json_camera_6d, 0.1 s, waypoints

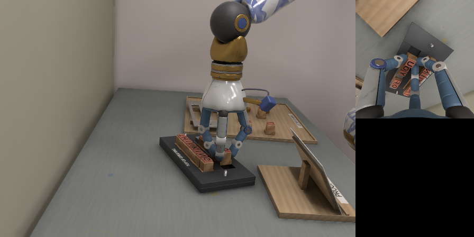R 85 66 752, -4 96 27, -92 6 -38, 15, tips 0 -26 146, 8 5 147, -8 5 146. Base. Camera 347, 6 -94 -32
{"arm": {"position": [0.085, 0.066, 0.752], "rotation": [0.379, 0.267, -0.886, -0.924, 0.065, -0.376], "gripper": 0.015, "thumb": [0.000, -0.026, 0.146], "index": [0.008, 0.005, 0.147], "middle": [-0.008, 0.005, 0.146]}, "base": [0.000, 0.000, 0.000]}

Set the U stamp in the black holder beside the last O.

{"arm": {"position": [0.084, 0.074, 0.757], "rotation": [0.379, 0.277, -0.883, -0.924, 0.062, -0.377], "gripper": 0.000, "thumb": [0.000, -0.020, 0.144], "index": [0.005, 0.000, 0.144], "middle": [-0.006, 0.001, 0.144]}, "base": [0.000, 0.000, 0.000]}
